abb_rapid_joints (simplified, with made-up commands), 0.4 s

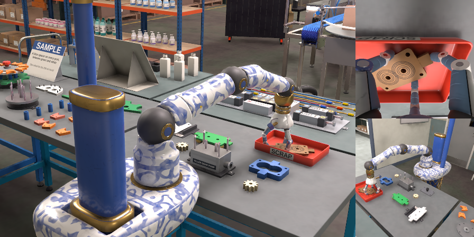R joints 10 71 3 41 -2 68 -67, 698 -100 18, 1 1 -100, 52 85 1, 82, tips 0 -54 147, 37 22 146, -44 25 146. Torso joints 579. Base. Camera -877 -813 784, 73 58 -36, 62 -79 1
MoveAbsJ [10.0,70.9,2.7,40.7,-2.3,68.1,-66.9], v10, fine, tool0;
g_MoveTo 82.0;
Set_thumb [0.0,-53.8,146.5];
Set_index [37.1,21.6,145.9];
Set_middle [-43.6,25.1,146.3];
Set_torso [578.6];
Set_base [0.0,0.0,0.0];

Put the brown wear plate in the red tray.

g_MoveTo 85.3;
Set_thumb [0.0,-55.2,146.5];
Set_index [38.4,22.0,146.0];
Set_middle [-44.6,25.7,146.3];
Set_base [-0.1,0.1,0.0];
